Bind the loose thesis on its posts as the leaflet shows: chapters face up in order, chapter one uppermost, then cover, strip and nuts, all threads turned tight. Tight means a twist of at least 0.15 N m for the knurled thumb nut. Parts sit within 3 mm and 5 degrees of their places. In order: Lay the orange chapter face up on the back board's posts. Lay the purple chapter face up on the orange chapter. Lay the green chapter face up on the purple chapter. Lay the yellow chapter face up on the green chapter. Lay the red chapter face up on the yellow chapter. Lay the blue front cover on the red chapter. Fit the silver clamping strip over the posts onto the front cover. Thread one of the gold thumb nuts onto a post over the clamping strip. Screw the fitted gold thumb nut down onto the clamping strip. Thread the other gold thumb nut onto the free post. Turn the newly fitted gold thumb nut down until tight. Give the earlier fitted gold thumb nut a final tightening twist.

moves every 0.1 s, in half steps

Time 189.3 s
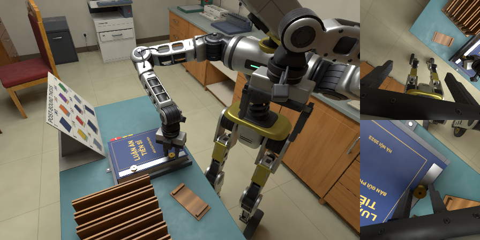C540 R493673396500600500595500470035e463594457 L551585343500600500422500563110e621543329

hold
hold
hold
R500500500500524500500
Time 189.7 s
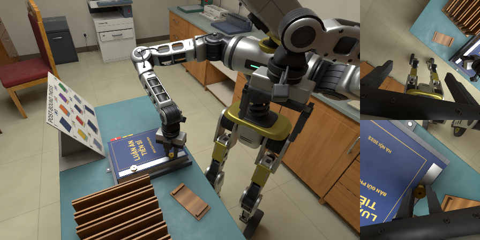C540 R493673396500600500595500468025e463594457 L552585343500600500422500563110e621543329

R500500500500568500500e500500500
R500500500500600500500
R500500500500612500500
R500500500500612500500
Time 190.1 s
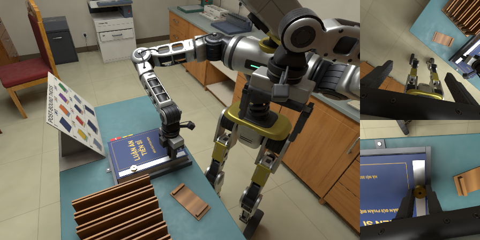C540 R493673396500600500549500413025e463595458 L551585343500600500422500563110e621543329

R500500500500612500500
R500500500500612500500
R500500500500612500500
R500500500500612500500e502508502
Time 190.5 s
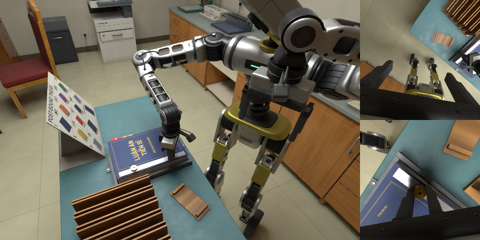C540 R493673396500600499468499405025e463599459 L551585343500600500422500563110e621543329

R500500500500612500500
R500500500502612500500
R500500500500612500500
R500500500500612500500
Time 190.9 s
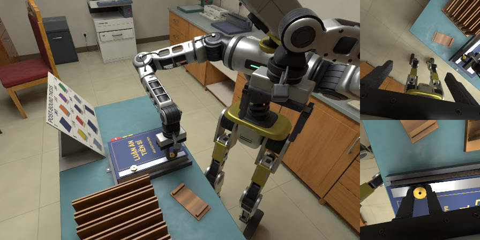C540 R493673396500600500408500460025e464601460 L551585343500600500422500563110e621543329

R500500500500612500500e502508502
R500500500500612500500
R500500500500614500500
R500498500500614500500
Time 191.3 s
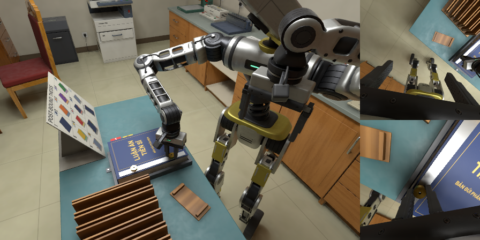C540 R493673396500600500409500542025e465604461 L551585343500600500422500563110e621543329

R500498500500612500500
R500498500500612500500
R500498500500612500500e504508502
R500498500500612500500
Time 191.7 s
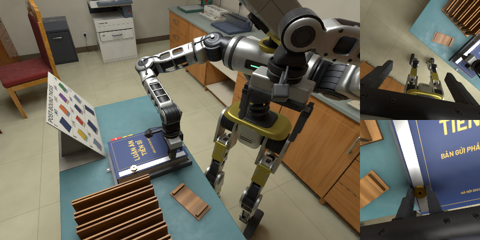C540 R493673396500600500470500595025e466607462 L551585343500600500422500563110e621543329

R500498500500612500500
R500498500500612500500
R500498500500612500500
R500498500500602500500e504510502
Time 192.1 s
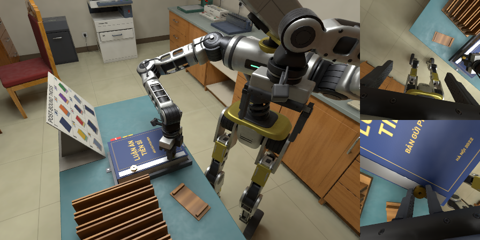C540 R493673396500600500549500587025e467610463 L551585343500600500422500563110e621543329

R500498500500582500500
R500498500500554500500
R500498502500524500500
hold
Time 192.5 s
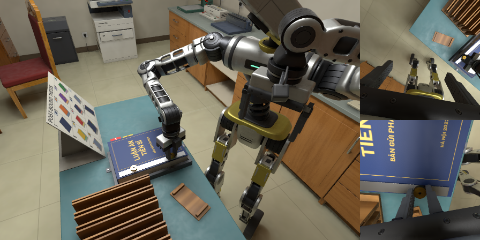C540 R493673396500600500574500567025e467611463 L551585343500600500422500563110e621543329

hold
R500498500500502500510
hold
hold
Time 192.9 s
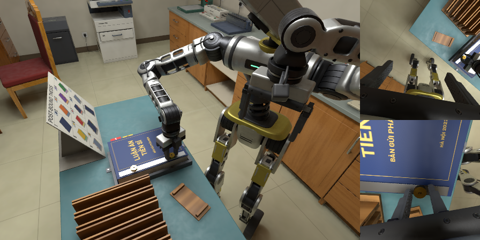C540 R493673396500600500575500567035e467611463 L551585343500600500422500563110e621543329

hold
R500500500502492500500
R500500500500452500500
R500502500500408500500
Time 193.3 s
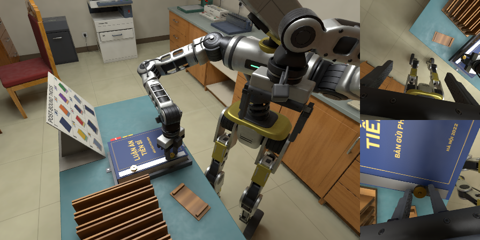C540 R493673396500600500556500583035e467611463 L551585343500600500422500563110e621543329

R500500502500386500500
R500500500500384500500e493480493
R500500500500384500500
R500500500500382500500
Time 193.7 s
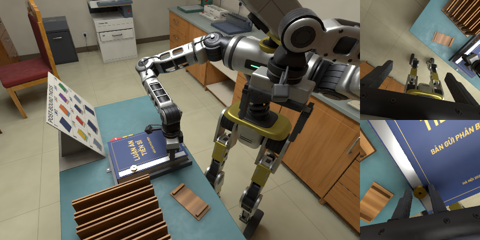C540 R493673396500600500473500596035e466607462 L551585343500600500422500563110e621543329

R500500500500382498500
R500500500500384500500
R500500500500384500500
R500500500500382500500e495482494
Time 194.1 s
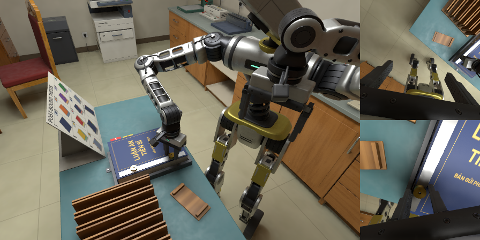C540 R493673396500600500409500542035e465605461 L551585343500600500422500563110e621543329

R500500500500382500500
R500500500500392500500
R500500500500432498500
R500500500500474498500
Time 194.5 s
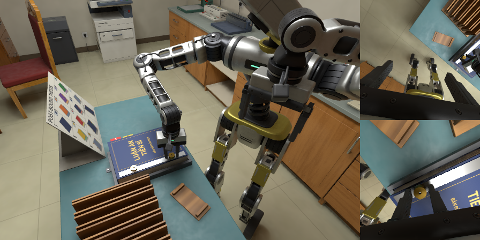C540 R493673396500600500402500480035e464602460 L551585343500600500422500563110e621543329

R500500500500496500500
hold
R500500500500502500465
hold
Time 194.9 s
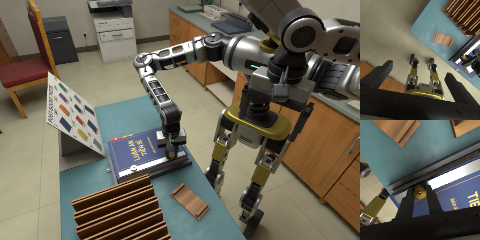C540 R493673396500600500402500479025e464602460 L551585343500600500422500563110e621543329

R500500500500500500500
hold
R500500500500506500500
R500500500500540500500
R500500500500576500500
